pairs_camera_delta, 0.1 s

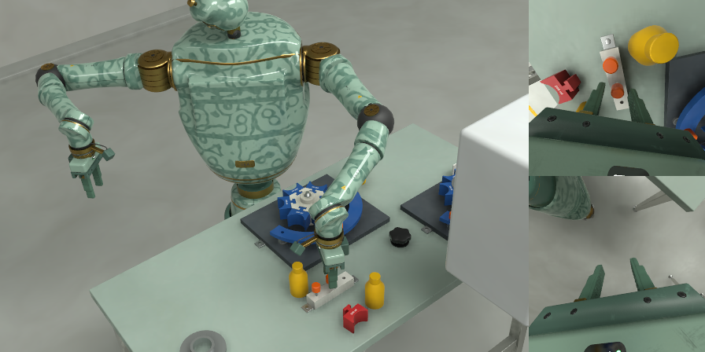R -479 33 1865, 8 80 59, -19 59 -78, 47. L 165 252 1650, 8 80 60, -17 -58 80, 41. Base. Camera 1244, -8 -80 -59

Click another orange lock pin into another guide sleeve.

R: position x=+0 y=+0 z=+0 | L: position x=-1 y=+3 z=+2 rotation rx=+0.0 ry=+0.1 rz=+0.0 grip=-40 | base forward=+0 left=+0 turn_left=+0.0
